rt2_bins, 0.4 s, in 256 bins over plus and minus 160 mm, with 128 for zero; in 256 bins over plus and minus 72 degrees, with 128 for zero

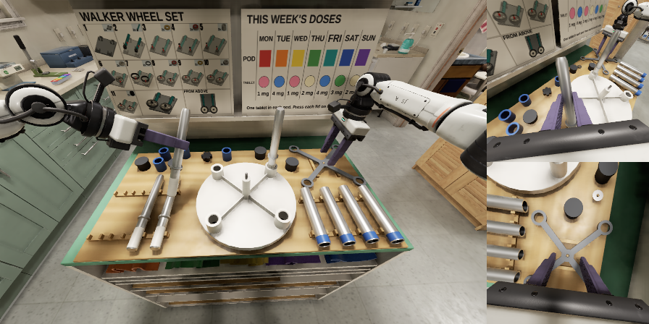R 616 -344 64, 0 12 -99, 100 -1 0, 60. L 541 152 198, 42 -62 -66, -67 -71 23, 24. Base. Head -3 44. Camera 152 -4 494, 72 -3 -69, -5 -100 0

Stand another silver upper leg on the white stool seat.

0 128 128 128 128 128 128 135 138 94 148 115 107 115 255 128 128 128 128 128
